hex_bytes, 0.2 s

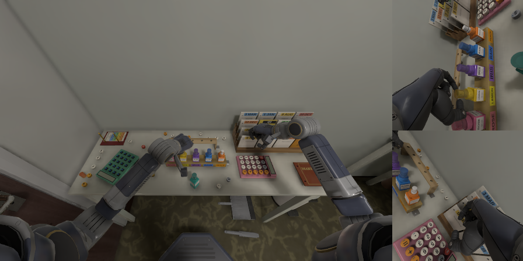R 281 541 407, 0 100 0, -42 0 91, 15, tips 18 25 107, 17 67 108, 7 44 74, -10 41 66, -21 39 60. L -70 585 395, -26 91 34, -77 2 -64, 14, tips 17 -26 107, 18 -66 109, 7 -45 64, -10 -43 56, -22 -42 51. Base. Head 0 48. Camera 693, 0 74 67, 100 0 0

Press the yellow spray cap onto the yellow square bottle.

800800800800800800D7A800800800800800800800800800800800800800800800800800800800800800D6F80D7E87F480180D7FE8007F782D80080381D7FF802828800800800800800
